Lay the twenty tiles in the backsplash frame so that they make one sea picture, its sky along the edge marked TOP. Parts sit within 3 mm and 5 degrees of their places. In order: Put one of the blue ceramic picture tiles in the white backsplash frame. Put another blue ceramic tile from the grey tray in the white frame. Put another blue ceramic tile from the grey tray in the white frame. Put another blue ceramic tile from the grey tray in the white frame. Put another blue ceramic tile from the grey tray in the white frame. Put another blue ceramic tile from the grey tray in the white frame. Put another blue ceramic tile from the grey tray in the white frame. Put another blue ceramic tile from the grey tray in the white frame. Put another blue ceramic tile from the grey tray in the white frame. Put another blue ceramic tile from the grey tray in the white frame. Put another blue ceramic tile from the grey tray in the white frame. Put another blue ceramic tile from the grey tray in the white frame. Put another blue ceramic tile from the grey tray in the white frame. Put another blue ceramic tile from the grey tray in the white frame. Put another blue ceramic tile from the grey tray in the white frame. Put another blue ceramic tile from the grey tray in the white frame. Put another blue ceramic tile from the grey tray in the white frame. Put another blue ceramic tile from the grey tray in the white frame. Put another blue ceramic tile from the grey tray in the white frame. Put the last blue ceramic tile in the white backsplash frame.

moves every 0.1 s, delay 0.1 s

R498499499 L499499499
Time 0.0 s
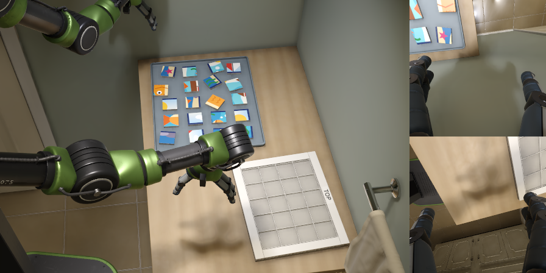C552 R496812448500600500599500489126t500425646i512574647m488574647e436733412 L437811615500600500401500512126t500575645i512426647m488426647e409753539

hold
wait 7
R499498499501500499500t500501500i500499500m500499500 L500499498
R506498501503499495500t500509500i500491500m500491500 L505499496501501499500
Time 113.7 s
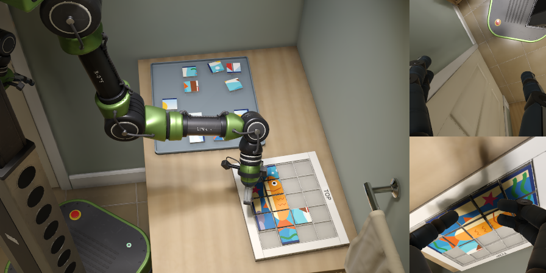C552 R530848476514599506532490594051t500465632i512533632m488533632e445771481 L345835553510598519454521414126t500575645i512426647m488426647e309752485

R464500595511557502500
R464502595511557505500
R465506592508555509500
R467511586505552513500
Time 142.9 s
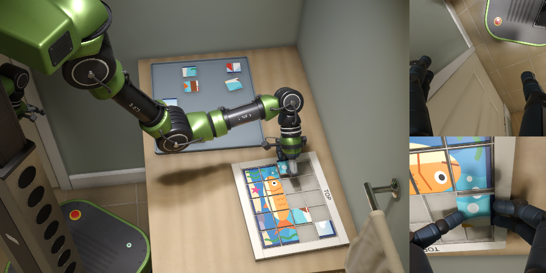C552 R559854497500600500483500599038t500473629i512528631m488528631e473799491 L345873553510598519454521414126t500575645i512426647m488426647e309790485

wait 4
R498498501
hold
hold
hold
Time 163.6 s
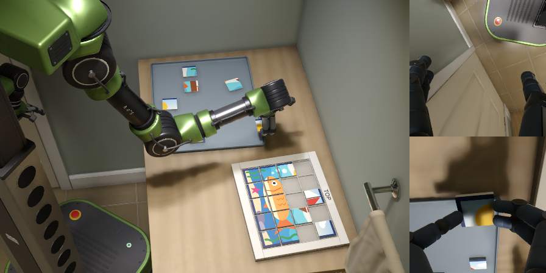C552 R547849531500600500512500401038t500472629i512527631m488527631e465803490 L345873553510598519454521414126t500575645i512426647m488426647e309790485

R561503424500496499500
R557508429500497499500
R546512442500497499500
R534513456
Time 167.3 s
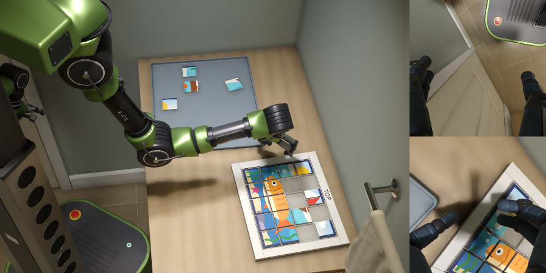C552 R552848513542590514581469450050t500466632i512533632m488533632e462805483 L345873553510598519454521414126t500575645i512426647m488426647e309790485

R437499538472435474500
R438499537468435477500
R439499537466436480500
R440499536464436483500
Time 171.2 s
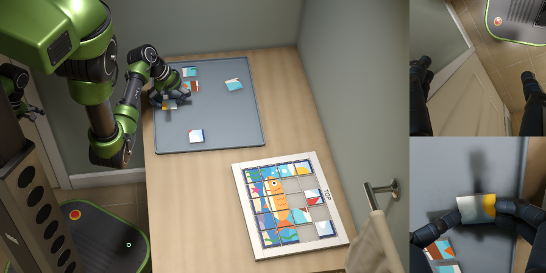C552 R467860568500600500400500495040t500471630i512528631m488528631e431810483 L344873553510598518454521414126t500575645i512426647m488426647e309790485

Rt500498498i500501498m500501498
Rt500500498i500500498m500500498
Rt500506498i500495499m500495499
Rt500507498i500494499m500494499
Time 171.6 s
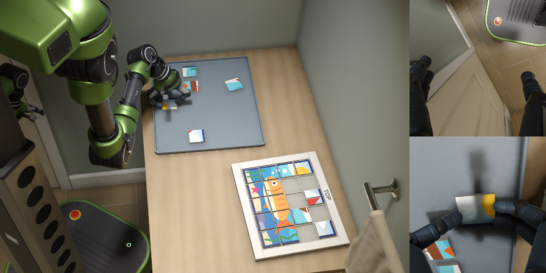C552 R467861568500600500400500495039t500472628i512528630m488528630e431810483 L345873553510598518454521414126t500575645i512426647m488426647e309790485

Rt500506499
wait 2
R500495499
R502489498500501501500
R508482493500503501500
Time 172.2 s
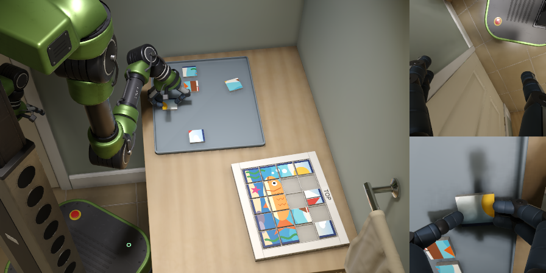C552 R467860568500600500400500495038t500472629i512527630m488527630e431810483 L344873553510598518454521414126t500575645i512426647m488426647e309790485

R518476486500507500500
R534473474500513500500
R549474464500519500500
R561479454500523500500
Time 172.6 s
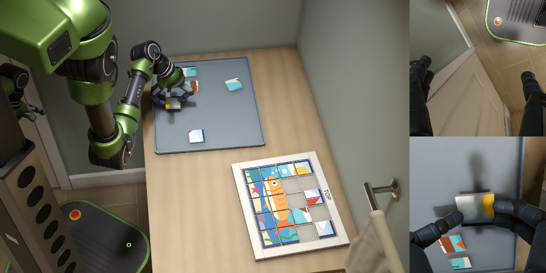C552 R471854565500600500400500501038t500472629i512527630m488527630e431810482 L344873553510598518454521414126t500575645i512426647m488426647e309790485

R568486448500526500500
R572492445499527500500
R573496444499528499500
R574498444499529499500
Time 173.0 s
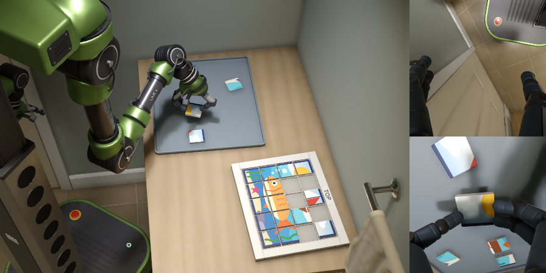C552 R491849550499600501404499526038t500472629i512527630m488527630e432810481 L345873553510598519454521414126t500575645i512426647m488426647e309790485

R574499444499529499500
R575500444499529499500
R575500444499528499500
R575500444499528499500
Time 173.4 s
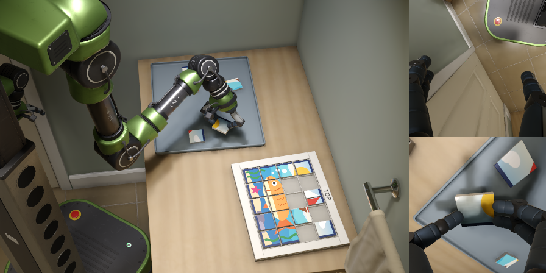C552 R513848533499600500416499554037t500472629i512527630m488527630e437810485 L345873553510598519454521414126t500575645i512426647m488426647e309790485

R575500443499529499500
R574499443499529499500
R574499443499529499500
R574500444500528499500
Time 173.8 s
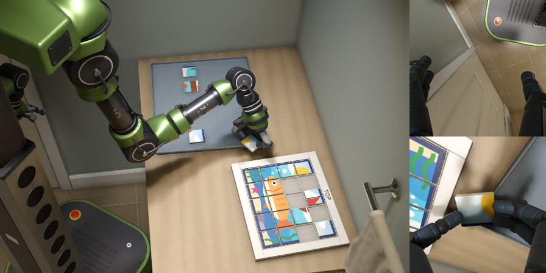C552 R536849515499600500436499577037t500472629i512527630m488527630e451807490 L345873553510598518454521414126t500575645i512426647m488426647e309790485

R574502444500528499500
R572505445499527499500
R567509449499526499500
R555512458499521499500
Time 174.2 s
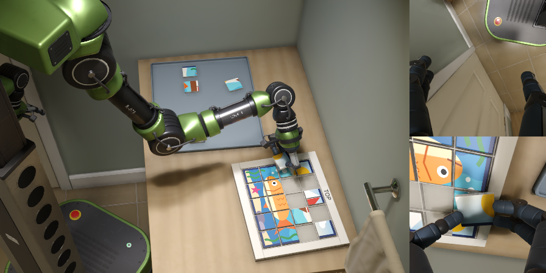C552 R559850498499600501462499592037t500472629i512527630m488527630e471800491 L345873553510598519454521414126t500575645i512426647m488426647e309790485

R541513468500516499500
R524510480500510499500
R512506490
hold
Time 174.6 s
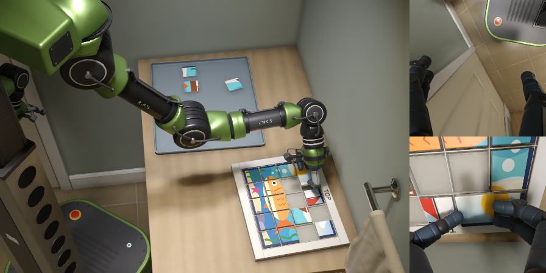C552 R574854487499600501481499598037t500472629i512527630m488527630e487791489 L345873553510598519454521414126t500575645i512426647m488426647e309790485

hold
hold
hold
R499500500
R499502500
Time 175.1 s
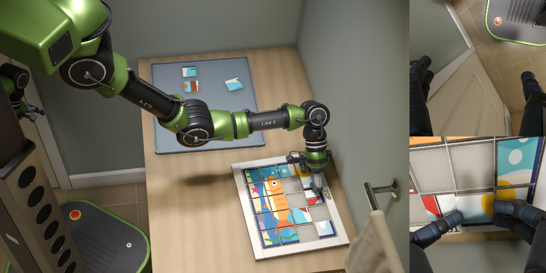C552 R576855486500600500483500598037t500472629i512527630m488527630e488790489 L345873553510598519454521414126t500575645i512426647m488426647e309790485

R498504500
R498506500
R498506500
R499505500t500505498i500496499m500496499
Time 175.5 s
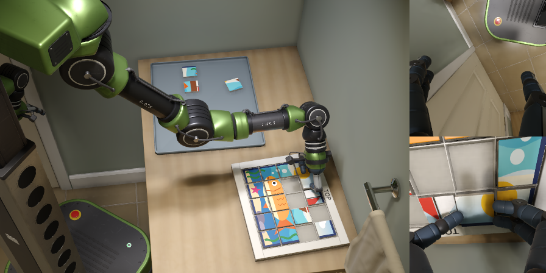C552 R576857486500600500483500598037t500472629i512527630m488527630e488790489 L345873553510598519454521414126t500575645i512426647m488426647e309790485

Rt500502499i500499500m500499500
Rt500499500i500501500m500501500
Rt500497500i500502500m500502500
R499499500i500503500m500503500
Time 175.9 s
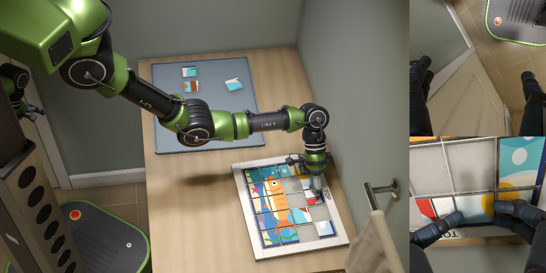C552 R576858486500600500483500598038t500472629i512527631m488527631e488789489 L345873553510598519454521414126t500575645i512426647m488426647e309790485

hold
hold
Rt500499500
hold
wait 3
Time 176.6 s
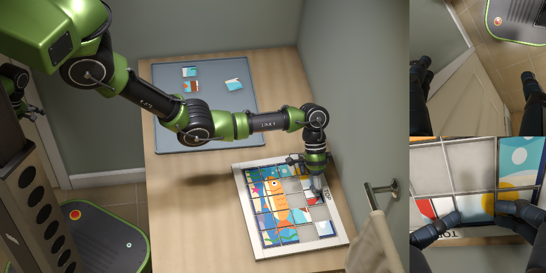C552 R576858486500600500483500598044t500469629i512530631m488530631e488789489 L345873553510598519454521414126t500575645i512426647m488426647e309790485

R498499500
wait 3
R498494500
R497489502500499500500t500497502i500503502m500503502
R493482510500495500500
R488478522500490500500t500497502
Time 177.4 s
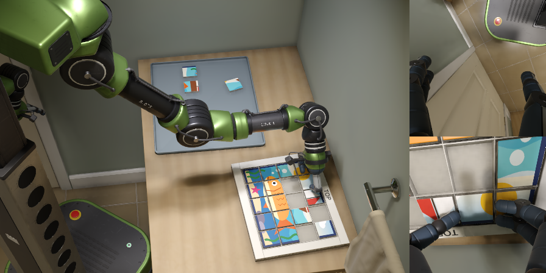C552 R575856486500600500482500598046t500468630i512531632m488531632e488790489 L345873553510598519454521414126t500575645i512426647m488426647e309790485

R478477541500481500500
R469478558500472500500i500501500m500501500
R460484572500465500500
R456489581500461500500
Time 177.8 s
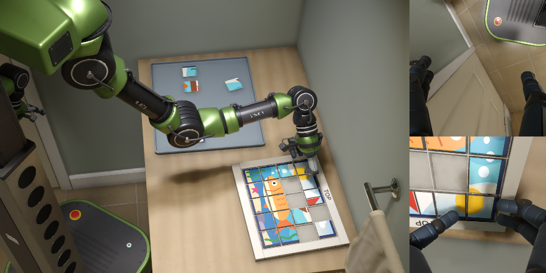C552 R569850499500600500462500593050t500466631i512533632m488533633e481794492 L345873553510598519454521414126t500575645i512426647m488426647e309790485

R454494585500459500500
R453497587500458500500
R453498587500457500500
R453499588501457500500
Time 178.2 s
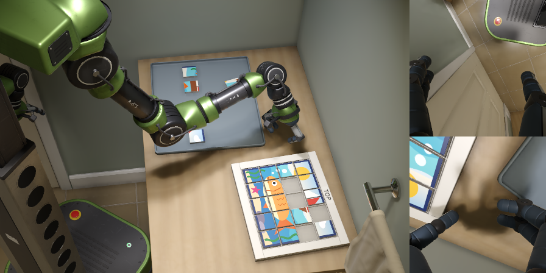C552 R555848526500600499426500568050t500466631i512533632m488533633e468800497 L345873553510598519454521414126t500575645i512426647m488426647e309790485

R453499588501457500500
R453499588501457500500
R452501588501457500500
R453503587501457501500
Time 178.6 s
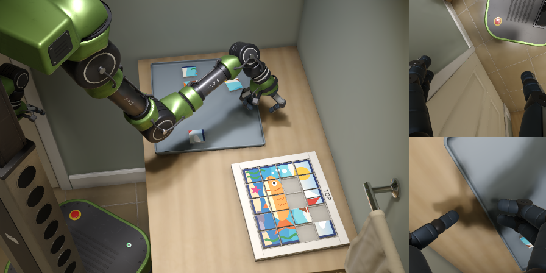C552 R542848553500600499404500527050t500466631i512533632m488533633e460802503 L345873553510598518454521414126t500575645i512426647m488426647e309790485

R454507585501459501500
R458511579501461500500
R465515565501468500500
R473515548501476500500
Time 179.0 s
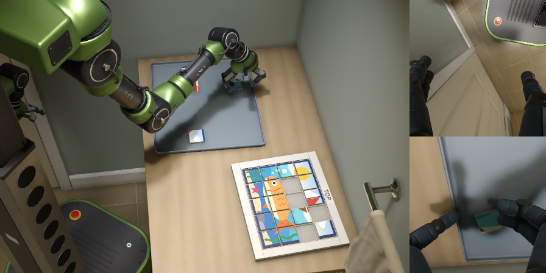C552 R528850579500600499401500484050t500466631i512533632m488533633e456801510 L345873553510598518454521414126t500575645i512426647m488426647e309790485

R483513529501486500500
R491508515
R497504506501497500500
hold
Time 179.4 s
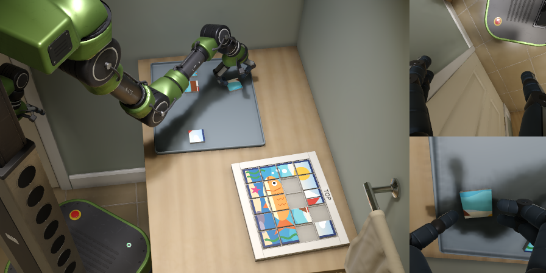C552 R523854589500600499405500468050t500466631i512533632m488533633e455800514 L345873553510598518454521414126t500575645i512426647m488426647e309790485

R500500500
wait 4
R500500499
hold
hold
R500499499
hold
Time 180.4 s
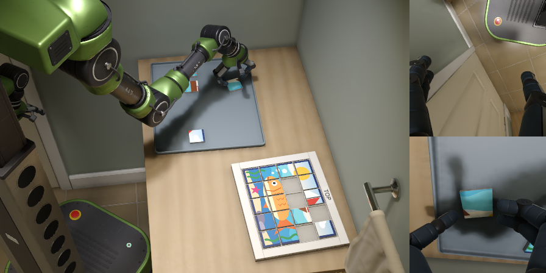C552 R523855590500600500406500467050t500466631i512533632m488533633e456800514 L345873553510598518454521414126t500575645i512426647m488426647e309790485

hold
R499505499
R498511499501499500500
R498515499
R498514499
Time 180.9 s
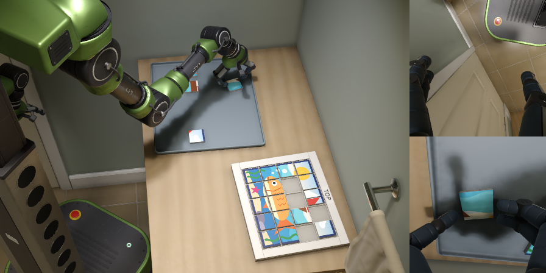C552 R523857590500600500406500467050t500466631i512533632m488533633e456800514 L345873553510598518454521414126t500575645i512426647m488426647e309790485

R499510499500500500500
R499507499
hold
hold
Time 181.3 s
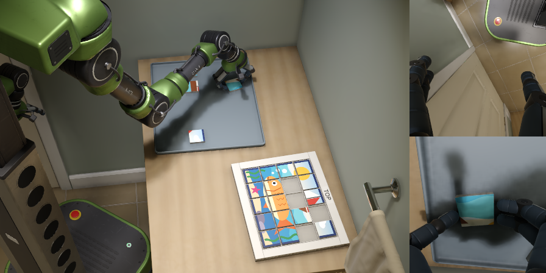C552 R522860589500600500406500466050t500466631i512533632m488533633e455800514 L345873553510598518454521414126t500575645i512426647m488426647e309790485

hold
Rt500504498i500496498m500496498
Rt500512498i500488498m500488498
hold
Rt500502499i500498499m500498499
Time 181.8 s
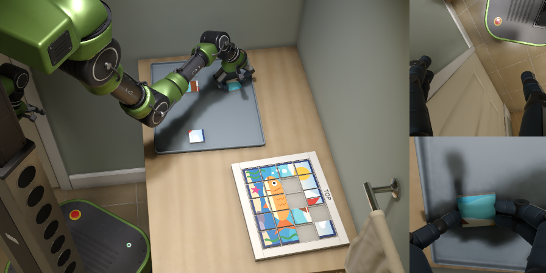C552 R522860589500600500406500466039t500472630i512528631m488528631e455800514 L345873553510598518454521414126t500575645i512426647m488426647e309790485

R500501499t500501498i500499498m500499498
Rt500502497i500498498m500498498
Rt500506498i500495499m500495499
hold
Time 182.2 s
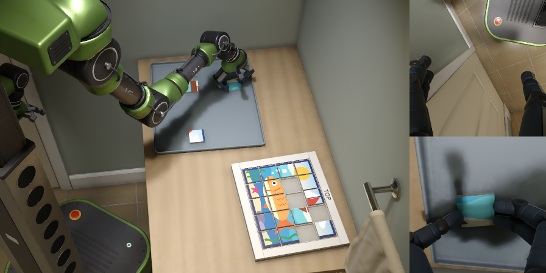C552 R522861589500600500406500466038t500473628i512528630m488528630e455800514 L345873553510598518454521414126t500575645i512426647m488426647e309790485

hold
R500495499
R501489497500501500500t500506498m500495498
R504481489500505500500i500495498
R508475477500510500500
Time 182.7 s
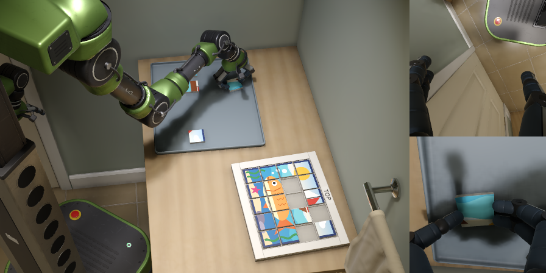C552 R523859589500600500406500467037t500472629i512527631m488527631e455800514 L345873553510598518454521414126t500575645i512426647m488426647e309790485

R515472458500519500500
R522473440500528500500
R528478425500536500500
R531484416500540500500
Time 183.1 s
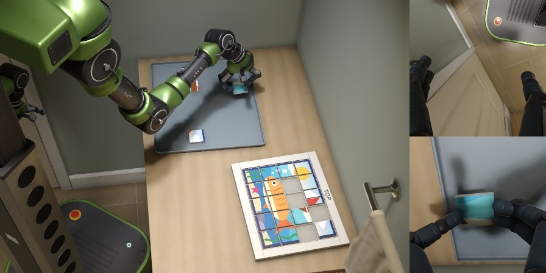C552 R528851576500600500401500487037t500472629i512527631m488527631e455802509 L345873553510598518454521414126t500575645i512426647m488426647e309790485

R533491411500542500500
R533496409499543500500
R534498408499543500500
R534499408499543500500
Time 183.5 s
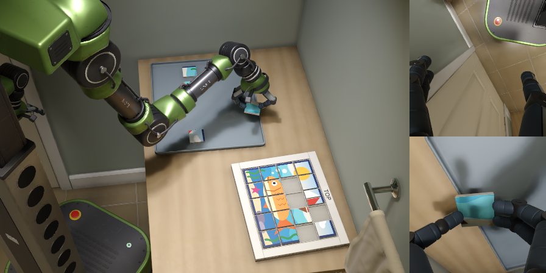C552 R536848553500600501403499525037t500472629i512527631m488527631e455804501 L345873553510598518454521414126t500575645i512426647m488426647e309790485

R534499408499544500500
R534500408499544500500
R534501408499544500500
R534502408499543500500
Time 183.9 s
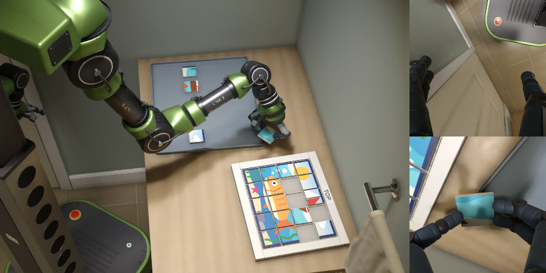C552 R548848521500600501429499571037t500472629i512527631m488527631e459804495 L345873553510598518454521414126t500575645i512426647m488426647e309790485

R533506411499541500500
R530509417499539500500
R524512431499532500500
R518513448499524500500
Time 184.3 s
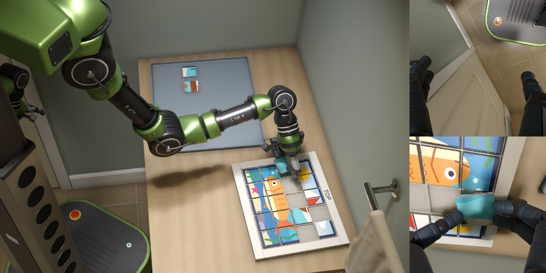C552 R558850494500600501466499594037t500472629i512527631m488527631e468802490 L345873553510598519454521414126t500575645i512426647m488426647e309790485

R510511468499515500500
R505507484
R501504493
hold
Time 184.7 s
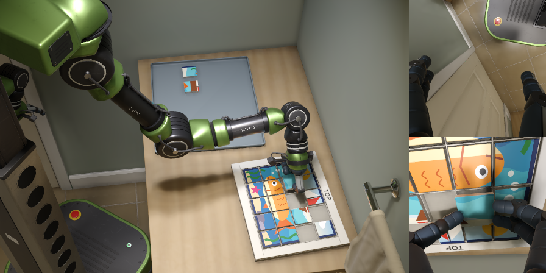C552 R562854484499600501482499598037t500472629i512527631m488527631e474799487 L345873553510598519454521414126t500575645i512426647m488426647e309790485

hold
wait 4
R498498501
hold
hold
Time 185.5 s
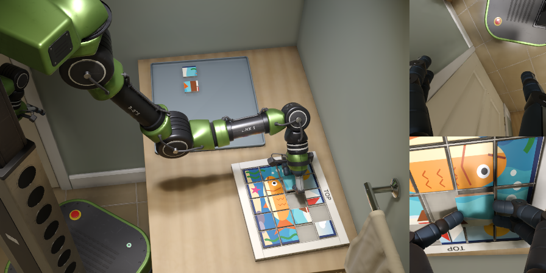C552 R562854483500600500483500598037t500472629i512527631m488527631e474799486 L345873553510598519454521414126t500575645i512426647m488426647e309790485

hold
R499501501
R498503501
R498506501
R498507501
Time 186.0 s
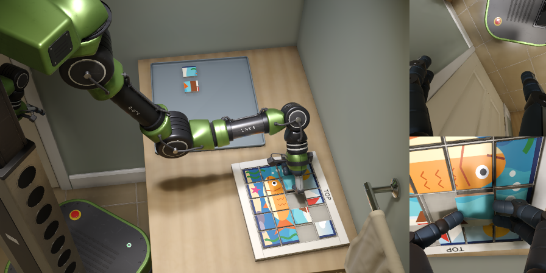C552 R562855484499600500483500598037t500472629i512527631m488527631e474799487 L345873553510598519454521414126t500575645i512426647m488426647e309790485

R499506501
R499505500t500505499i500496499m500496499
R499503500t500502500i500499500m500499500
Rt500499500i500501500m500501500
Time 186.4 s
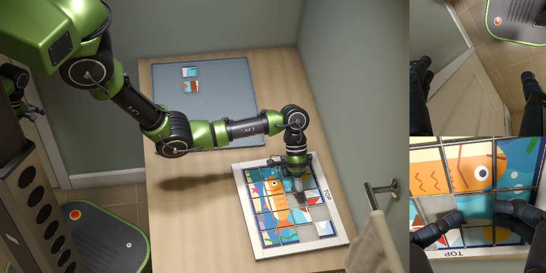C552 R562857484499600500483500598037t500472630i512527631m488527631e474799487 L345873553510598519454521414126t500575645i512426647m488426647e309790485

Rt500497500i500502500m500502500
Ri500503500m500503500
Rt500497500i500503500m500503500
hold
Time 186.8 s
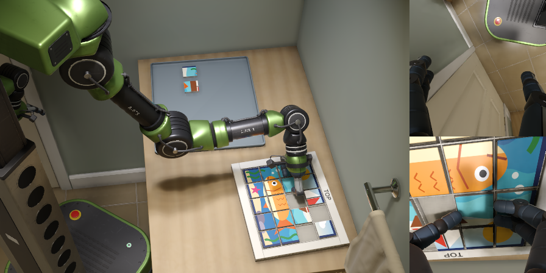C552 R562858484500600500483500598042t500470630i512529631m488529631e474799487 L345873553510598519454521414126t500575645i512426647m488426647e309790485

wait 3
R499494500i500499500m500499500
R497489501500499499500t500497502i500503502m500503502
R489483506500495499500
R478479514500488500500i500503501m500503501
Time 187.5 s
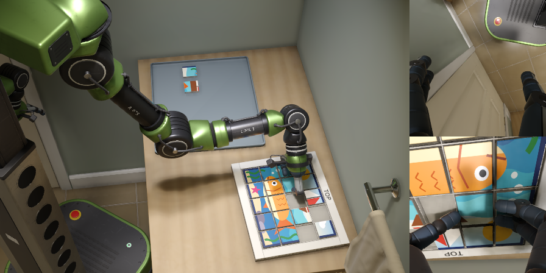C552 R562857484500600500483500598045t500468630i512531632m488531632e474799487 L345873553510598519454521414126t500575645i512426647m488426647e309790485

R460478526500477500500
R444479537500467500500
R429484546500459500500
R421490551500454500500
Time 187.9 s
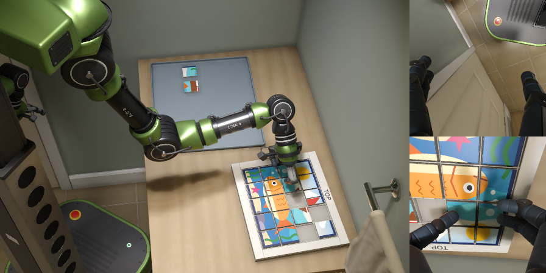C552 R552851491500600500464500593050t500466632i512533633m488533633e463804487 L345873553510598519454521414126t500575645i512426647m488426647e309790485

R416495554500451500500
R415498555500449500500
R415500555500449500500
R415503555500449500500
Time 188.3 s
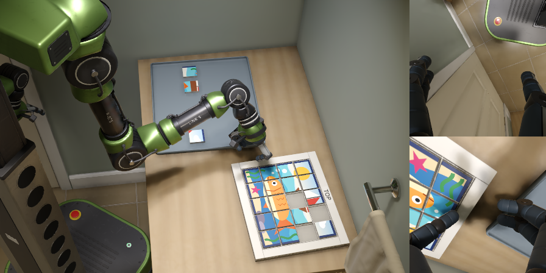C552 R528848507500600500423501564050t500466632i512534633m488534633e438810483 L345873553510598519454521414126t500575645i512426647m488426647e309790485

R418508553500451500500
R423512550501454501500
R437516541501462501500
R452517531501471501500
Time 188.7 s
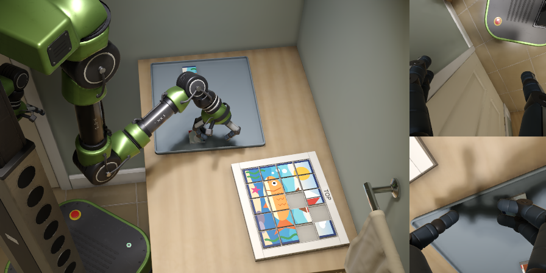C552 R506849522501600499402502522050t500466632i512534633m488534633e422809471 L344873553510598519454521414126t500575645i512426647m488426647e309790485

R470515519501482501500
R484510511
R494506505501496501500
hold
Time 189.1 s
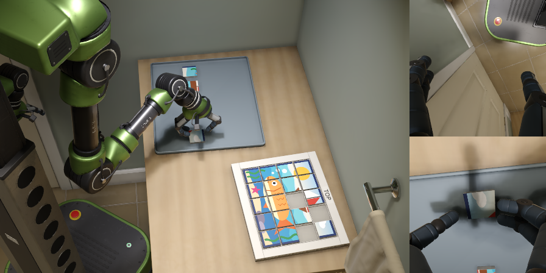C552 R491854532501600499400501492050t500466632i512534633m488534633e418808465 L344873553510598519454521414126t500575645i512426647m488426647e309790485

hold
hold
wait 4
R501501500
hold
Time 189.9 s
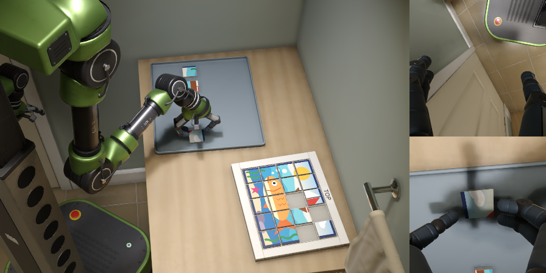C552 R490855533500600500401500489050t500466632i512534633m488534633e418808465 L344873553510598519454521414126t500575645i512426647m488426647e309790485

hold
hold
hold
R498505500
R496510500500499500500
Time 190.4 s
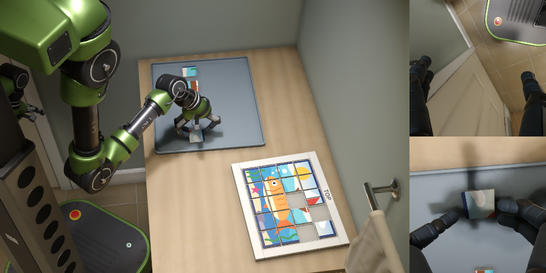C552 R491855533500600500401500489050t500466632i512534633m488534633e418808465 L344873553510598519454521414126t500575645i512426647m488426647e309790485

R496513500
R498513500
R499511500
R500508500
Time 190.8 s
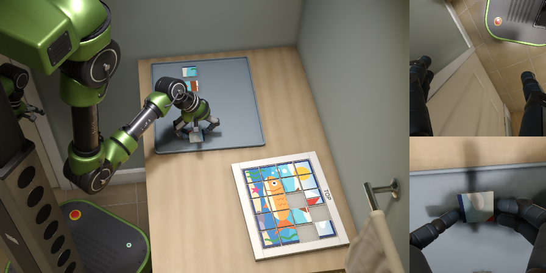C552 R490858533500600500401500489050t500466632i512534633m488534633e418808464 L344873553510598519454521414126t500575645i512426647m488426647e309790485

hold
R500502500
hold
Rt500504498i500496498m500496498
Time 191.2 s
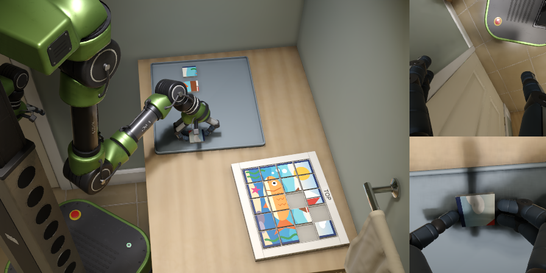C552 R490861533500600500401500489050t500466632i512534633m488534633e418808464 L344873553510598519454521414126t500575645i512426647m488426647e309790485

Rt500511498i500488498m500488498
Rt500511498
Rt500501499i500498499m500498499
Rt500500498i500499498m500499498
Rt500502498i500499498m500499498
